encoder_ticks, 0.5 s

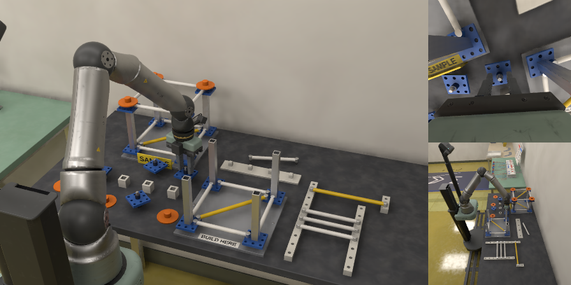R joints -22 37 -34 108 28 44 -13, 532 -37 57, 0 0 -100, -26 -97 0, 31. Torso joints 530. Base. Camera -714 -633 1032, 78 31 -54, 36 -93 -2
1797,2464,1663,3280,2372,2545,1904,31,530,0,0,2048

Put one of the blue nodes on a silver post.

1801,2470,1668,3281,2377,2537,1900,0,530,0,0,2048
